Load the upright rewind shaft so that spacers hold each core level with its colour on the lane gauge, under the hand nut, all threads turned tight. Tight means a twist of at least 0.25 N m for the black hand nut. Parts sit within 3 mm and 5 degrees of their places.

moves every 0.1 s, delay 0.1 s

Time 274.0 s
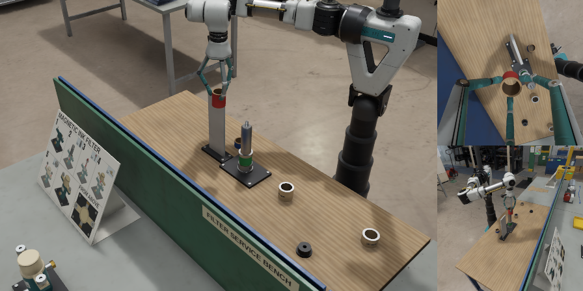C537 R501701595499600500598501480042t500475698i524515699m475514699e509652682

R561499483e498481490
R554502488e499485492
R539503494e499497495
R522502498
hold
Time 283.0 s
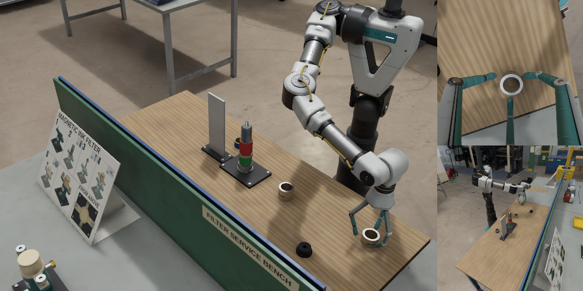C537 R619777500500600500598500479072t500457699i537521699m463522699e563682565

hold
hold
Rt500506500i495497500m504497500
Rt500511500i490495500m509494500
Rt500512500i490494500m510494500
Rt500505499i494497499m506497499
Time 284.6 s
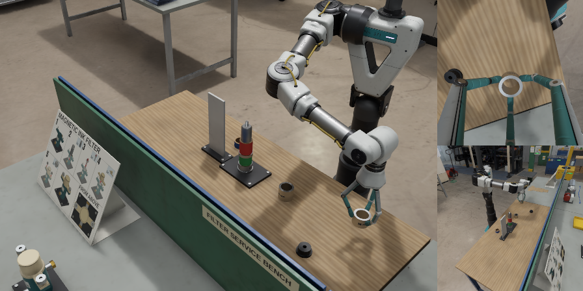C537 R609761508500600499598500479046t500472697i526515698m474516698e547672571

R457471543t500523494m533479487
R458471543
R458471543
R459471543i466481487m533481487
R458471542
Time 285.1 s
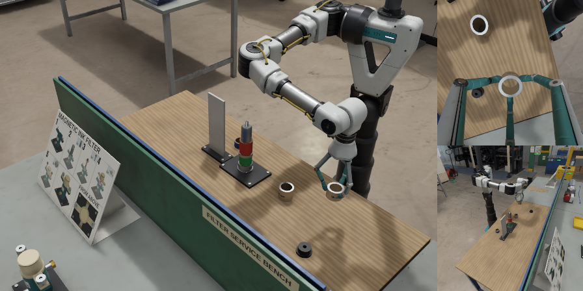C537 R590749526500600499598500479046t500472698i526515698m474515698e526664588

R459471542t500523494i468481488m532481488
R458472542
R459471543
R459471543501499500500t500522494i468482488m531482488e476484560
R459471543e480484561
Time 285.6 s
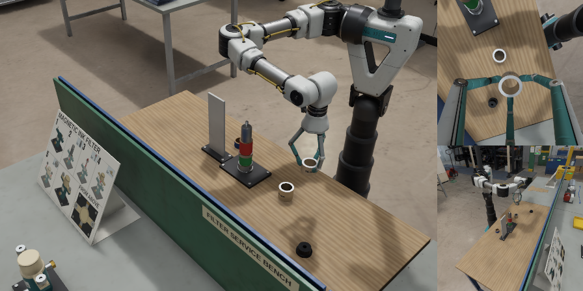C537 R571737544500600499598500479046t500472698i526515699m474515699e512657610

R459471543
R458471542
R458471542
R458471542
R459471543
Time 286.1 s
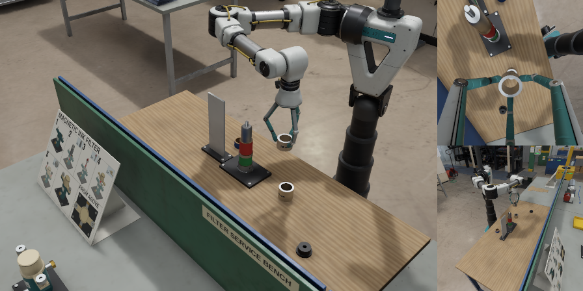C537 R552725562500600499598499480046t500472698i526515698m474515698e504651637

R459471543
R459470542e506492561
R459471542
R462473539
R468477533
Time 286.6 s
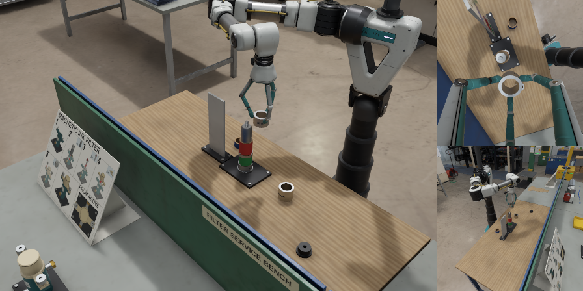C537 R531712582500600499598499480046t500472698i526515698m474515698e505648668

R478483523
R489490513
hold
hold
hold
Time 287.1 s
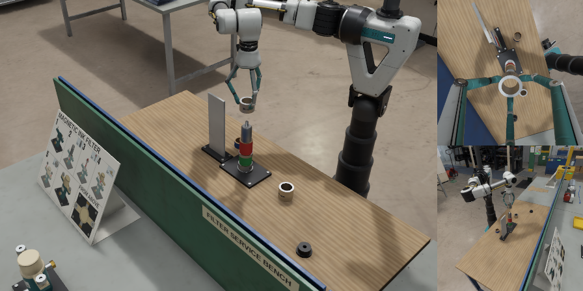C537 R523707590501600500598499480046t500472698i526515698m474515698e507648675

hold
hold
hold
R503498499
hold
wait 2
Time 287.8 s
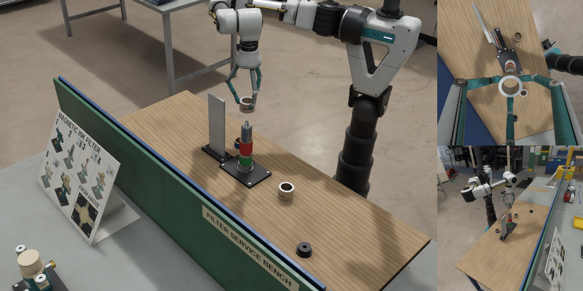C537 R523707589500600500598500480046t500472698i526515698m474515698e507648675

hold
R502516501
R501532501
R501545501
R501546500
R502540500i467483487m532481487
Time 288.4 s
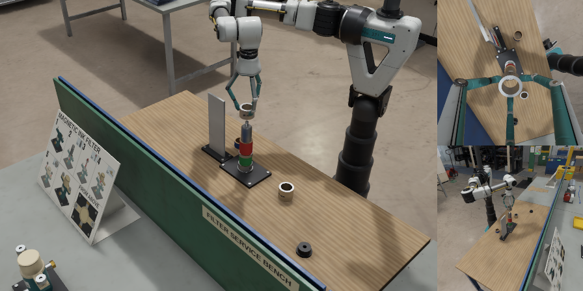C537 R523715589500600500598500480046t500472698i526515698m474515698e507651676

R502533500
R502535500e501507505
R502539500e501508503
R501537500t500523494i466482488m534481487e501507503
R501528499
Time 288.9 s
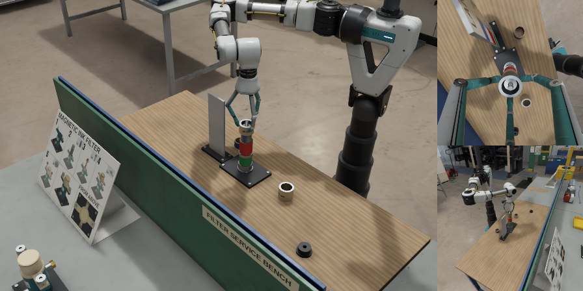C537 R523733590500600500598500480046t500471698i526515698m474515698e507655676

R501515499
hold
Rt500522494i467482487m532481487
hold
Rt500521495i467483488m531482488
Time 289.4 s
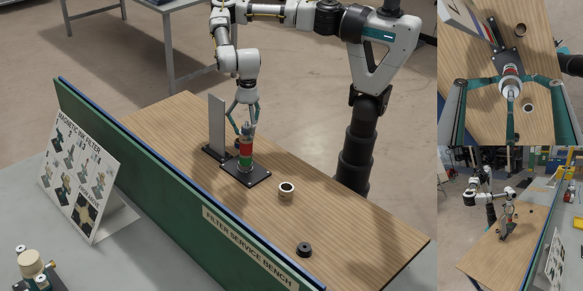C537 R523740590500600500598500480046t500472698i526515698m475515698e507657676

hold
Rt500511497i482491495m516490495
Rt500500499i500500501m500500501
Rt500499500i501500500m499500500
Rt500499500i501501500m499501500
Rt500498500i501501499m499501499
Rt500498500i501501500m498501500
Rt500492501i506503500m494503501
Rm493503501
Rt500494501
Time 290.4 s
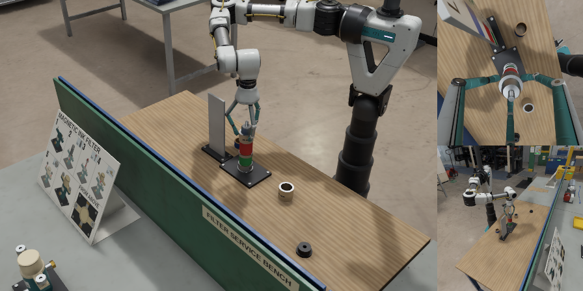C537 R523740589500600500598500480060t500464698i532518699m469518699e507657676

hold
Ri500501501
hold
R502497500t500499500
R502495500
R502486500500501500500
R502472500
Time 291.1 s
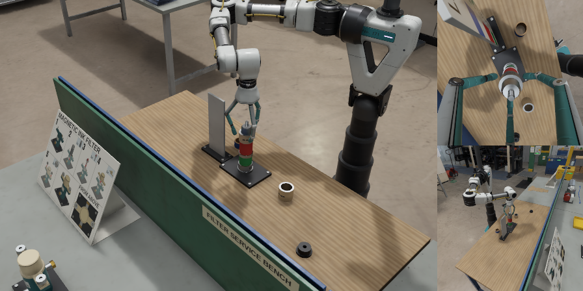C537 R523740589500600500598500480067t500460699i535520700m466520699e507657676

R505459504500502501500
R510452511500503501500
R517464521500503500500
R523490533500503500500
R523518542501503500500
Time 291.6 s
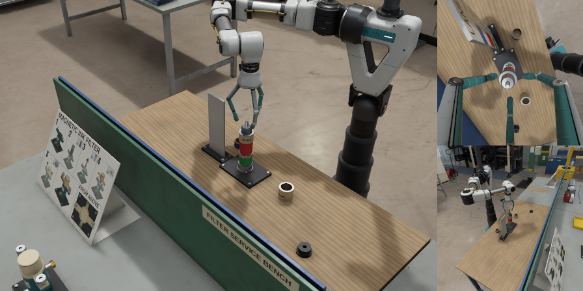C537 R525725592499600499597500477067t500460699i535520700m466520699e508653679

R518535545501503500500
R509543545500503499500
R501546543500503499500
R494548541500503500500
R490549538500503500500
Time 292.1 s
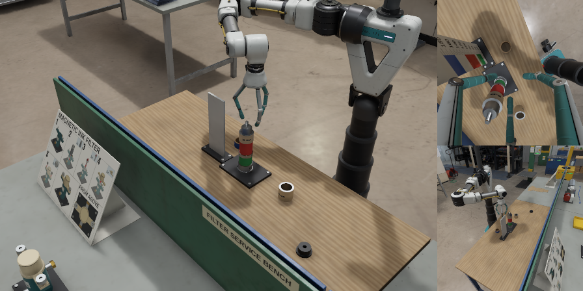C537 R530740613500600500596500472067t500460699i535520700m466520699e518657701

R486549536500503500500
R483549535500503500500
R482545532e517501520
R485538527500502501500e513501515
R489527519e509501510
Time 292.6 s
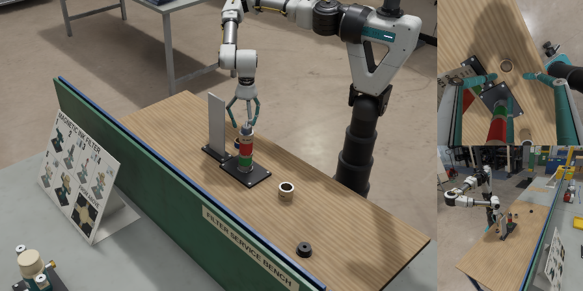C537 R524760626501600500595499468067t500460699i535520700m466520699e524657710

Re506500505
hold
hold
hold
R501513500
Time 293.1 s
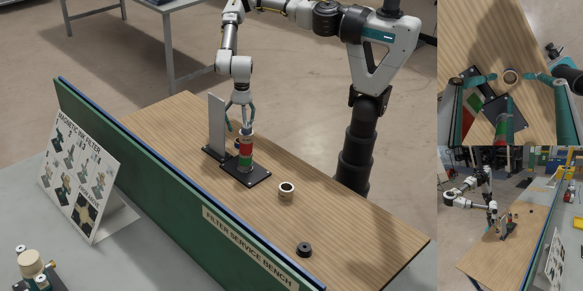C537 R521767631500600500595500467067t500460699i535520700m466520699e526657712

R500527500500501500500
R500535500
R500533500
R501521500
R502510500
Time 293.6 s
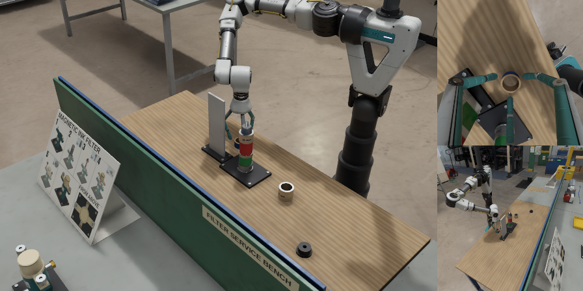C537 R520778631500600500594500466067t500460699i535520700m466520699e522659708

hold
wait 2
Rt500502501i497498500m502499501
Rt500508501i493495500m507496501
Rt500512500i489494499m510494500
Rt500505499i494496499m506497499
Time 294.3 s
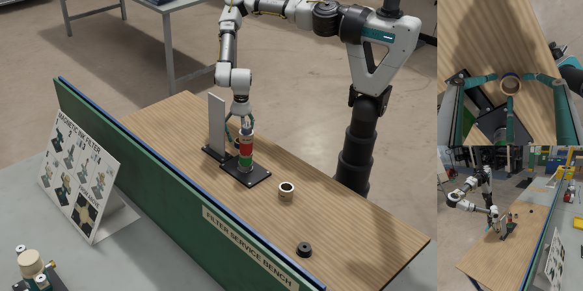C537 R520780631500600500594500466062t500462700i532519700m468519700e521660706

Rt500517495i478487493m522487493
Rt500503500i498499500m503499500
Rt500514497i483491495m518490495
Rt500529491i465480486m536479485
R501496500t500538485i452472476m548472475
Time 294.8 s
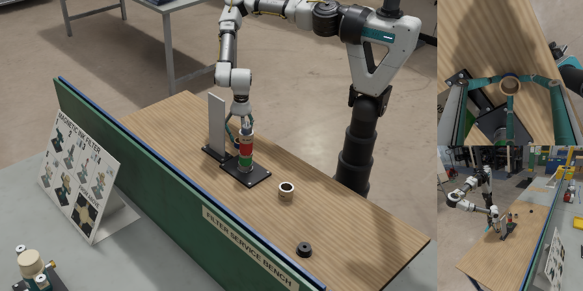C537 R520780631500600500594500466044t500472699i525514699m475515699e521660706

R501481499t500534488i457475480m543474479
R502464497t500529490i461477483m539475482
R502447493t500527491i464478484m537476483
R503438489t500526492i465479485m535477484
R502434483t500525492i466479485m535478485
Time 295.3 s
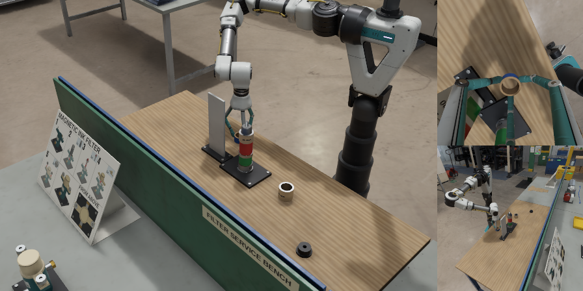C537 R520770630500600499594500466041t500474698i523514699m476515699e524658710

R503434479
R503435476
R503436473t500524493i466479486
R504438469
R504440465
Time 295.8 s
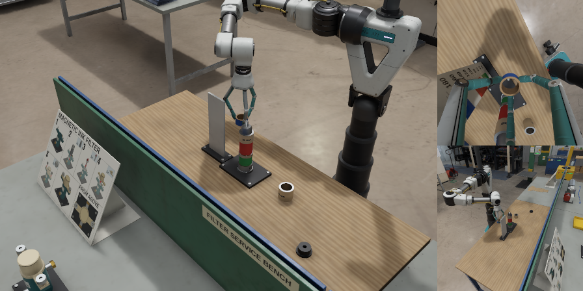C537 R521742621500600499594500466041t500474698i523514699m476515699e523656709

R504443461e475494464
R504446457
R504450452i466481486m534478485
R505456450
R505464453
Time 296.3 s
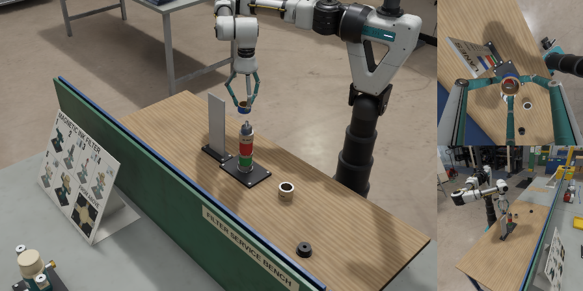C537 R522719604500600500594500466041t500474698i523514699m476515699e513654692

R505473461
R504484475
Re498484492
Re501485502
R501498501
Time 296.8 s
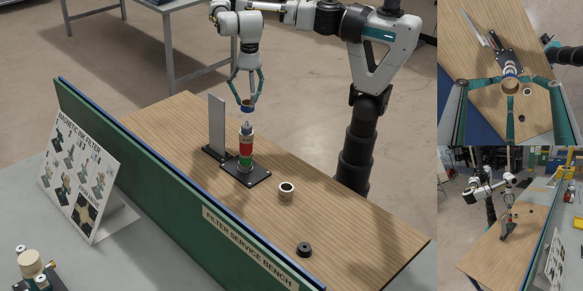C537 R524708589500600500594500466042t500474698i523515699m476515699e506653674

Re502485506
Re502486506
Re502486505
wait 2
R502516500t500523493i467480486m535479485
R502532501
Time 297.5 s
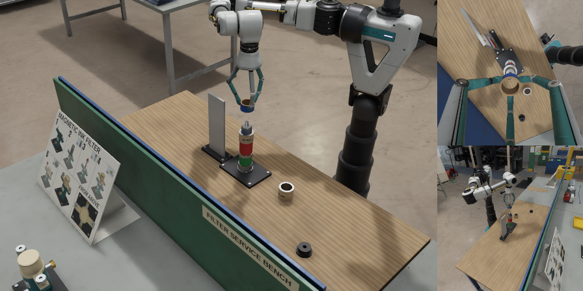C537 R523708589500600500594500466042t500474698i523515699m476515699e506653674

R501546502501499500500
R501546501
R501540501
R502532500
R502525501
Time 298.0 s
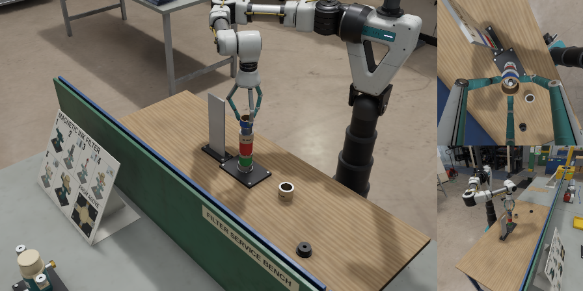C537 R523726590500600501594500467042t500474698i523514699m476515699e507657676

R502519501
R501512500
R501505500t500524493i466480485m536479484
hold
hold
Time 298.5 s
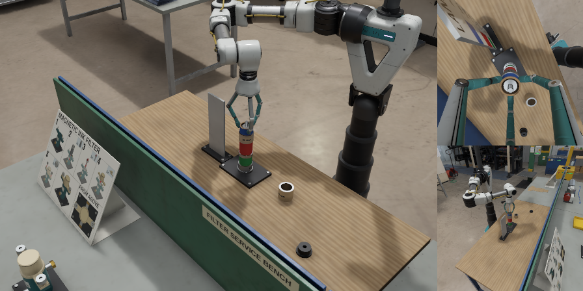C537 R523733590500600501595500467042t500474698i523514698m476515699e507660676

Rt500518495i473484490m528483489
Rt500506499i491495498m510494498
Rt500499500i501500500m499500500
Rt500499500i501501500m499501500
Rt500499500i501501500m499501500
Rt500499500i501501500m499501500
Rt500494500i505503500m495503500
Rt500491500i508504500m492503500
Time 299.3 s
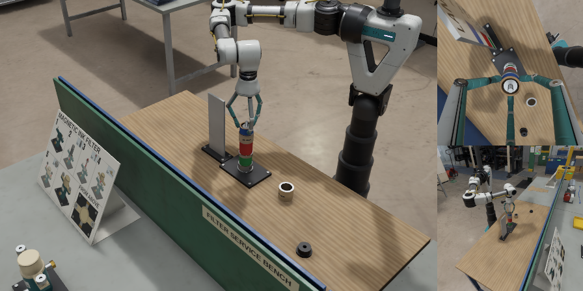C537 R523733590500600500594500467048t500470698i526516699m474517699e507660676

Rt500493501i506503500m494502500
hold
Rt500499501
R502498500
hold
R502496500
R502492499500499500500
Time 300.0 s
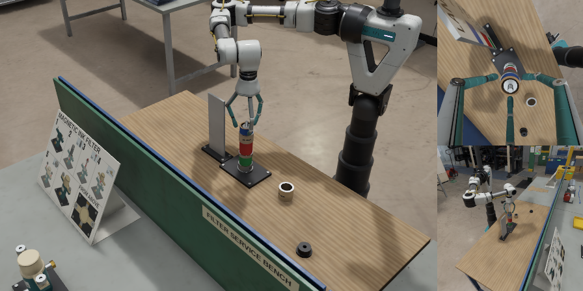C537 R523733590500600500594500467063t500462699i532519699m467519699e507660676

R503477497500490500500
R505465492500480500500
R511469476500470500500e493491475
R518485458500465500500
R522505445500462500500
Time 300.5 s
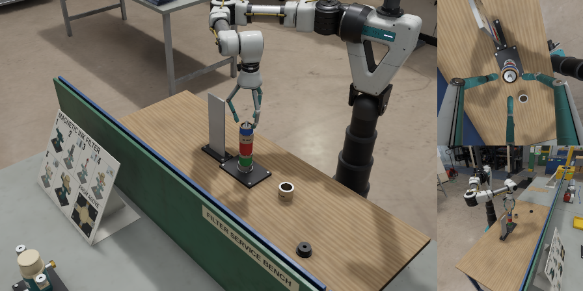C537 R525723585500600500600500491063t500462699i532519699m467519699e506657673

R524519440500461501500
R525527440500461501500
R526529440499461500500
R526530440500461500500
R525529440499461500500
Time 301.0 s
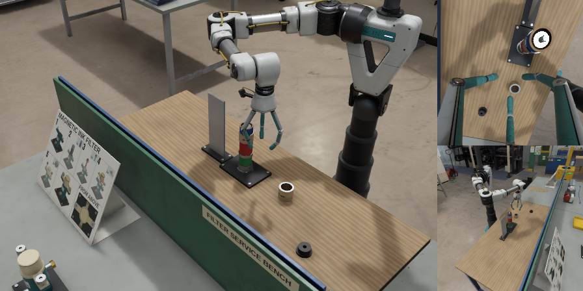C537 R536732560500600501588499547063t500462699i532519699m467519699e504661645

R525529440499461500500
R525529441499461500500e515512443
R525529441499461500500
R525529441499461500500
R525530441499460500500
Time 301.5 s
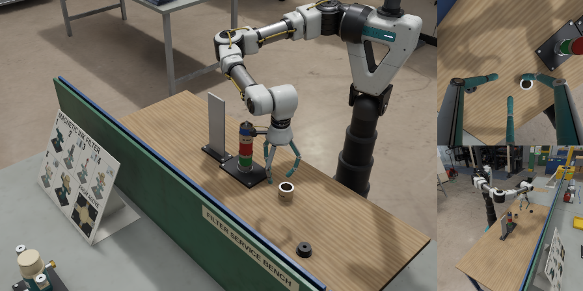C537 R546745534500600502548498588063t500462699i532519699m467519699e510667617

R525529441499460500500
R524529440498461501500
R524529440498461501500
R525529441498461500500
R524528442499461500500
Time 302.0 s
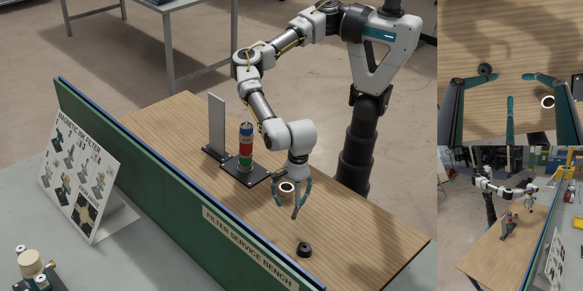C537 R557759509500600501491499600063t500462699i532519699m467519699e524673593

R521525449499466500500
R518520459499472501500
R511512475498483501500
R506505488
hold
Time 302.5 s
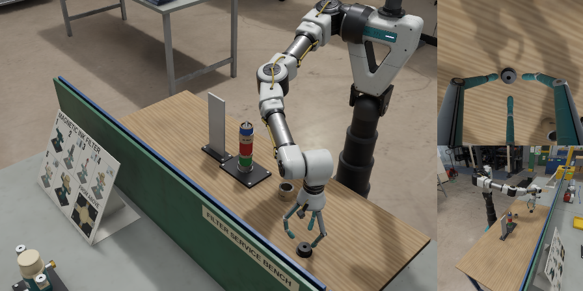C537 R565768491500600501451499587063t500462699i532519699m467519699e543678575

R501499500499499500500
hold
R501499500500500500500
hold
hold
R503512500
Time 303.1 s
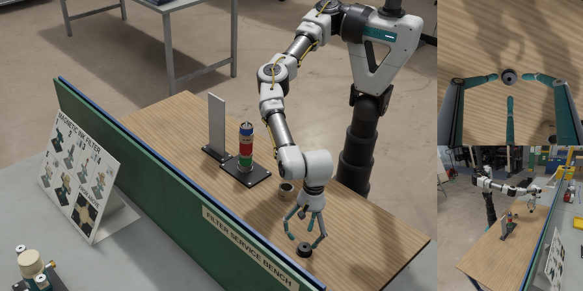C537 R564768490500600500450500587063t500462699i532519699m467519699e543678575

R504526500
R504534500
R503532500
R502520500
R502510501
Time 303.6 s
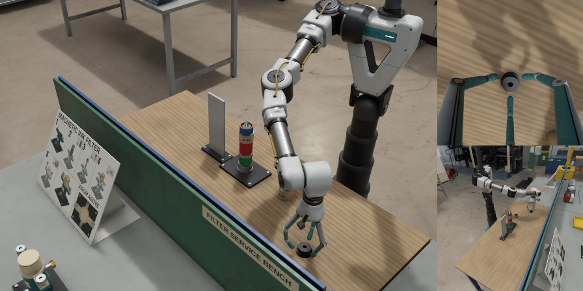C537 R565779490500600501450499587063t500462699i532519699m467519699e547683574

hold
hold
hold
R501499501t500503500i499499500m502499500
Rt500508500i494496500m507496500
Rt500512500i491494500m510494500
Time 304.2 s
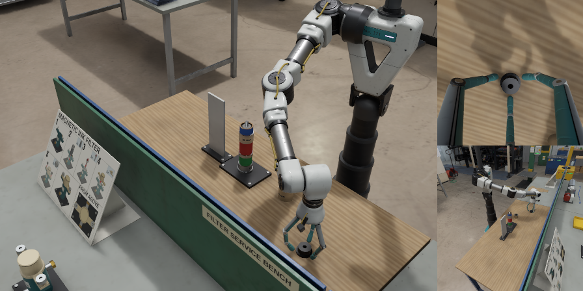C537 R565781490500600500450500587061t500463700i532519699m468519699e548684574

Rt500512500i491494500m510494500
Rt500504499i496498499m504497499
Rt500516495i480489494m520488494
Rt500529489i464480485m536479484
Rt500538484i454474477m546474476
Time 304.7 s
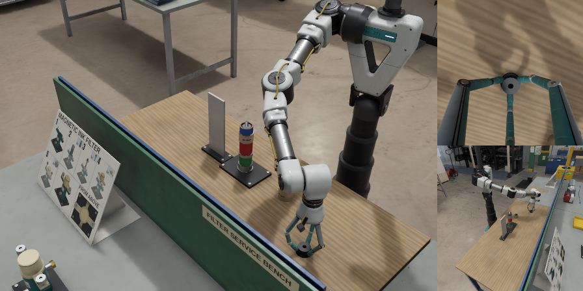C537 R565781490500600500450500587033t500478698i520512698m480511698e548684574

R501496501500499500500t500538484i453472475m547474475
R500482504500491500500
R498466508500482500500t500535486i454470474m548474474
R493454520500474500500m548475474
R488452534500469500500
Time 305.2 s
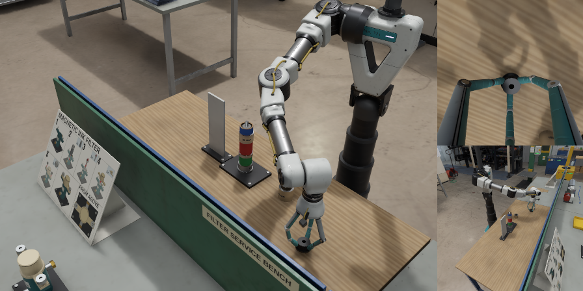C537 R564772493500600500436500577031t500480697i520513698m481511698e542679577

R483455545500466500500
R481460552501465500500
R480464555501465499500
R480465556501465499500
R480466556501465499500i453470474m548476474
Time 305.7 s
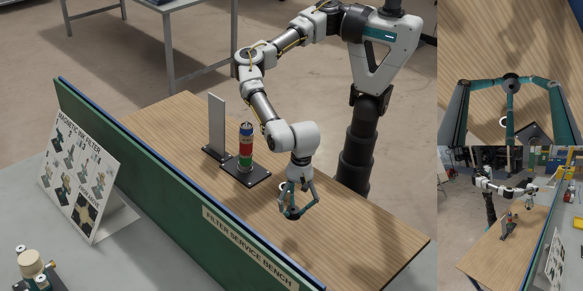C537 R555755513500600499407500536031t500480697i520513698m481511698e521670596

R480466556501465500500
R480466556501465500500
R480465556501465500500
R480465556502465500500
R480465555502465500500
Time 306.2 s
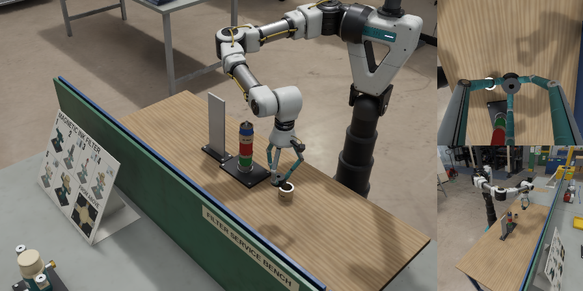C537 R546742535500600499401500490031t500480697i520513698m481511698e511663614

R480466555501465500500t500534487m548476474
R480466555501465500500
R480466556501465500500
R480465555501465500500
R481466555501465500500
